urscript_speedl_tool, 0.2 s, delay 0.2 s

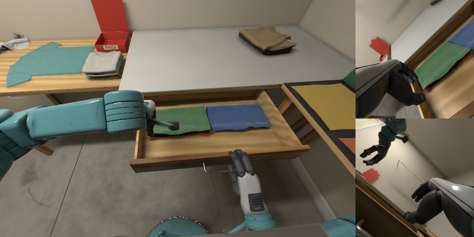R 167 427 165, -8 43 90, -4 -90 43, 41, tips 15 19 124, 21 74 125, 4 75 125. L -86 390 271, 0 100 0, 9 0 -100, 41, tips 15 -19 124, 21 -75 125, 4 -75 125. Base. Head -5 52. Camera 1287, 0 79 61, 100 0 0

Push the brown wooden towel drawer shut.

speedl(in_tool([0.000, -0.131, 0.026, -0.02, 0.00, 0.00]), a=5) # right
rq_move(147) # right
set_thumb([0.000, 0.000, 0.000]) # right
set_index([0.000, 0.000, 0.000]) # right
set_middle([0.000, 0.000, 0.000]) # right
speedl(in_tool([0.000, 0.000, 0.000, 0.00, 0.00, 0.00]), a=5) # left
rq_move(146) # left
set_thumb([0.000, 0.000, 0.000]) # left
set_index([0.000, 0.000, 0.000]) # left
set_middle([0.000, 0.000, 0.000]) # left
set_base([0.000, 0.000, 0.00])
set_head([0.00, 0.00])
